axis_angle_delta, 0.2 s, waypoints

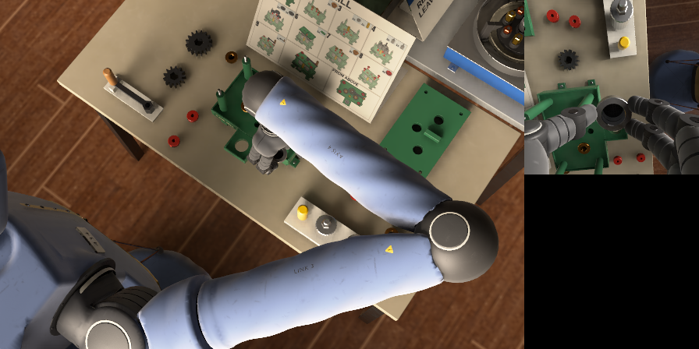R 561 -192 1031, 0 0 -100, -99 17 0, 34, tips 0 -28 176, 15 28 178, -15 27 178. Base. Camera 196 -504 2509, 19 20 -96, 59 -81 -5

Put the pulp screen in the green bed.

position: -0.1 4.4 -3.2; rotation: 0.78 0.62 0.12 0.6; gripper: 1.9; thumb: 0.0 1.1 -0.3; index: 0.0 -1.0 -0.3; middle: 0.0 -0.8 -0.2
base: 0.0 0.0 0.0
